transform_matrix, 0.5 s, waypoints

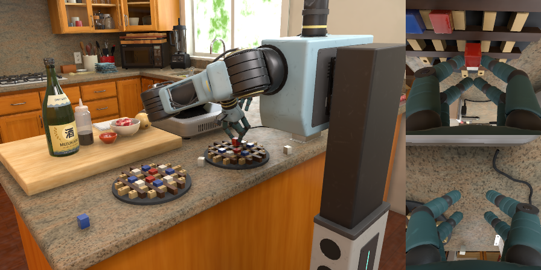R 534 -235 120, -1 0 -100, 3 -100 0, 34, tips 19 -25 131, 19 25 131, -19 25 131, -19 -25 131. L 379 -68 71, 0 -36 -93, 100 5 -1, 18, tips 18 16 131, 19 -18 131, -19 -8 128, -19 8 128. Base. Camera -426 784 469, 73 -61 -32, -65 -76 -2
right matrix: 1.000 0.026 -0.005 0.534 0.026 -1.000 0.001 -0.235 -0.005 -0.001 -1.000 0.120; gripper: 0.034; thumb: 0.019 -0.025 0.131; index: 0.019 0.025 0.131; middle: -0.019 0.025 0.131; ring: -0.019 -0.025 0.131
left matrix: -0.048 0.999 0.003 0.379 0.931 0.045 -0.361 -0.068 -0.361 -0.015 -0.932 0.071; gripper: 0.018; thumb: 0.018 0.016 0.131; index: 0.019 -0.018 0.131; middle: -0.019 -0.008 0.128; ring: -0.019 0.008 0.128
base: 0.000 0.000 0.000

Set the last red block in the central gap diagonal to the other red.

right matrix: 1.000 0.026 -0.005 0.534 0.026 -1.000 0.000 -0.235 -0.005 0.000 -1.000 0.119; middle: -0.019 0.024 0.130
left matrix: -0.053 0.999 -0.012 0.379 0.935 0.046 -0.352 -0.069 -0.351 -0.030 -0.936 0.056; gripper: 0.004; thumb: 0.018 0.013 0.130; index: 0.019 -0.014 0.130; middle: -0.019 -0.012 0.130; ring: -0.019 0.013 0.130
